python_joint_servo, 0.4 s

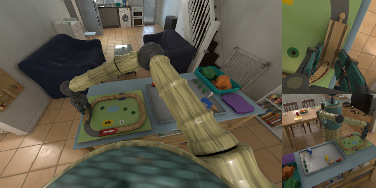R joints 104 -21 70 85 -74 -66 86, 480 447 59, 0 1 -100, -27 96 1, 39. Torso joints 574. Base. Camera 129 7 661, 68 6 -74, 9 -100 0
arm.servo_j([1.823, -0.371, 1.230, 1.492, -1.284, -1.159, 1.494])
arm.gripper.move(0.039)
torso.move(0.574)
base.move(0.000, 0.000, 0.000)

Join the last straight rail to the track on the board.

arm.servo_j([1.813, -0.381, 1.210, 1.485, -1.286, -1.149, 1.494])
arm.gripper.move(0.030)
